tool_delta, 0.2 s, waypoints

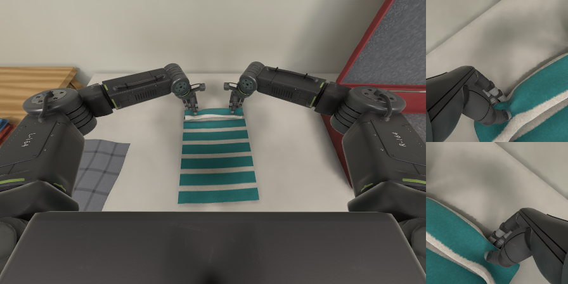R 84 506 459, -17 94 -31, -3 31 95, 13, tips 12 22 105, 18 46 106, 3 48 105, -11 49 102, -24 49 92. L -78 506 453, 18 94 -29, 3 -31 -95, 15, tips 13 -19 106, 18 -45 106, 3 -47 107, -10 -49 102, -24 -50 92. Base. Head 0 60. Camera 1284, 0 87 50, 100 0 0

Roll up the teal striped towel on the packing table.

R500498502514500503487t500507500i500492498m500494500r500495500l500495500 L500501503485501498485t500497499i500506498m501508499r500505500l500506500 B500500500 E500500
